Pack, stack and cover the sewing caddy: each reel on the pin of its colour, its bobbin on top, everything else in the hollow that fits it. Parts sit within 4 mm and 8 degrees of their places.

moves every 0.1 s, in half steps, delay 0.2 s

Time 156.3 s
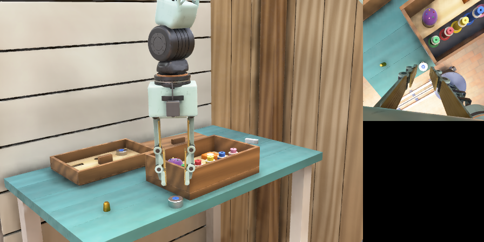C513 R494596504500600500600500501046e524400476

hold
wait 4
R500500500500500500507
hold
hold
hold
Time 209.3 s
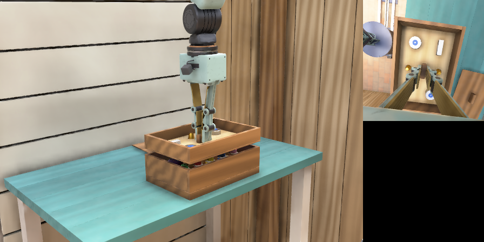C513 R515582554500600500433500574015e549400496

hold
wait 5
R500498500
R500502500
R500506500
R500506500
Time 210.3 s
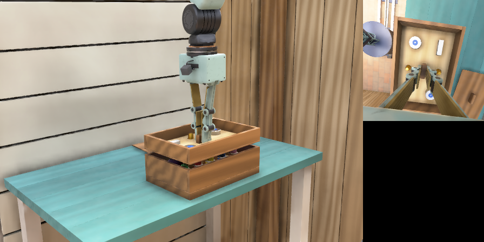C513 R515583554500600500433500574015e548401496

R502506500
R502506500
R500506500
R500506500
R500504500
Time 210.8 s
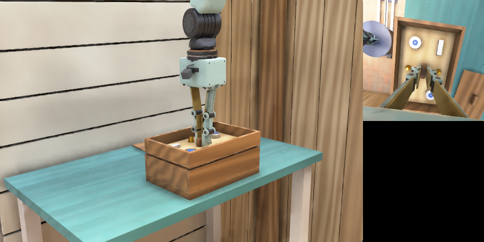C513 R515586554500600500433500574015e548402497

hold
hold
hold
R500496500500500500500
hold
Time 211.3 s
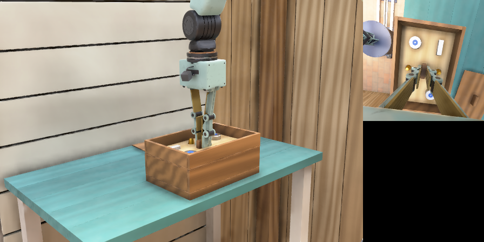C513 R515586554501600500433500575015e547403498

hold
hold
R500500500500500500515
hold
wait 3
R500484500
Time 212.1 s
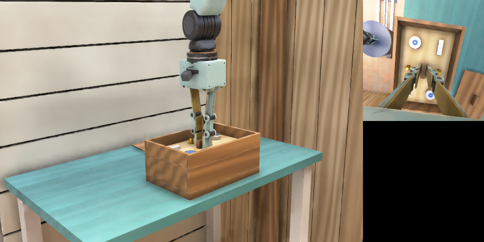C513 R515586554500600500433500575031e547403498

R500460500
R499444504
R498448512498502500500
R490462538
R483476568498504500500
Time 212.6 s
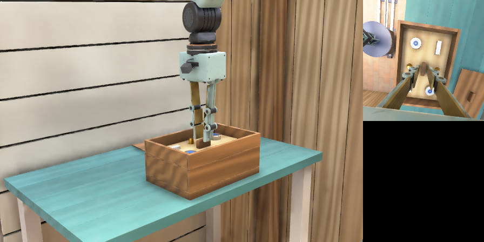C513 R514578555500600501433499575030e550398493

R477492593
R477502603500504500500
R475508608
R474514608
R474518608504502501500
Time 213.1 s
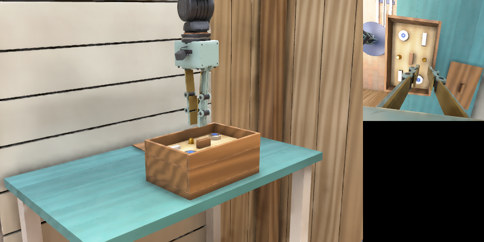C513 R510574575500600499436501577030e549407504

R475520608504504501500
R475524608
R475530606504502501500
R475532604
R475534604504502501500
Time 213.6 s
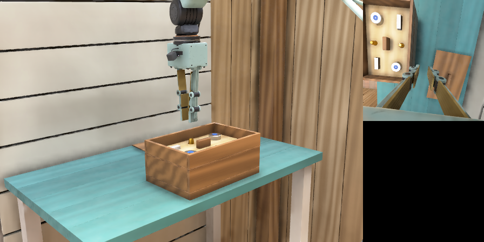C513 R503578602501600498437502578030e545426520

R475540604
R474546602507504503500
R479550591507504503500
R482554576
R487552553507502503500
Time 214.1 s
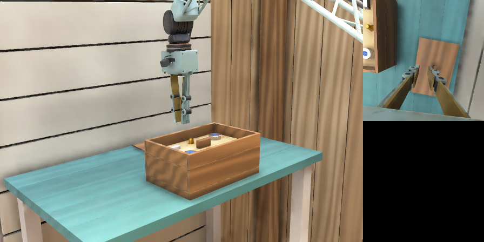C513 R497586625501600498438503579030e542448532

R491546530
R496528513
R499514504504502501500
hold
hold
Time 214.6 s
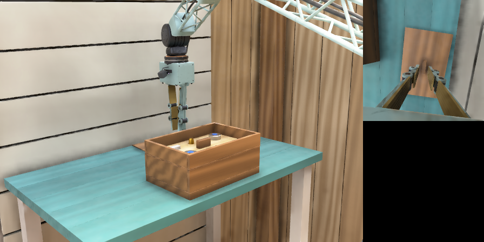C513 R494597637500600499440501580030e540465540

R498500500
hold
hold
hold
R498526498
R498548498
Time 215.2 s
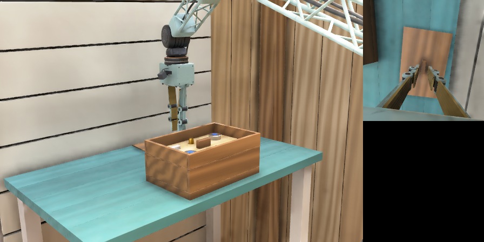C513 R494597637500600500440500580030e540464539

R498560498
R500546500
R500524500
hold
hold
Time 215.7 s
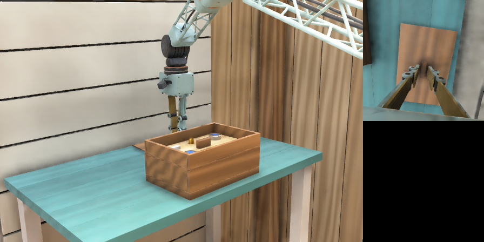C513 R494607637500600500441500580030e539470541

hold
R500502500500500500470
hold
hold
hold
